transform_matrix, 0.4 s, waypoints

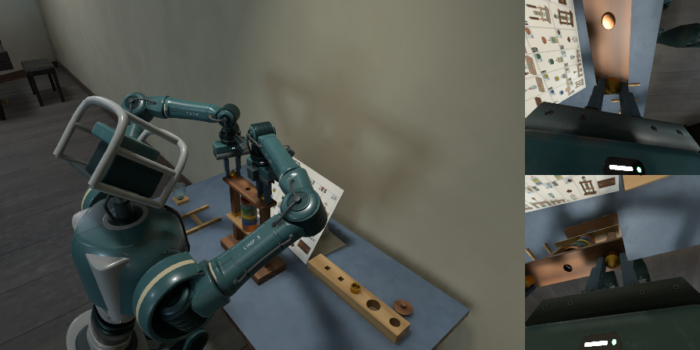R 422 -10 321, 0 0 -100, -5 -100 0, 26. L 427 170 320, 0 1 -100, -96 29 0, 26. Base. Camera -98 -717 924, 51 69 -51, 80 -60 -3
right matrix: 0.999 -0.053 0.005 0.422 -0.053 -0.999 -0.001 -0.010 0.005 0.001 -1.000 0.321; gripper: 0.026
left matrix: -0.295 -0.956 0.000 0.427 -0.955 0.295 0.007 0.170 -0.007 0.002 -1.000 0.320; gripper: 0.026
base: 0.000 0.000 0.000

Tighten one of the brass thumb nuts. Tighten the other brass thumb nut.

right matrix: 0.551 -0.834 0.005 0.423 -0.834 -0.551 -0.006 -0.011 0.008 -0.001 -1.000 0.317; gripper: 0.014
left matrix: -0.943 -0.332 -0.005 0.427 -0.332 0.943 0.006 0.170 0.002 0.007 -1.000 0.316; gripper: 0.014
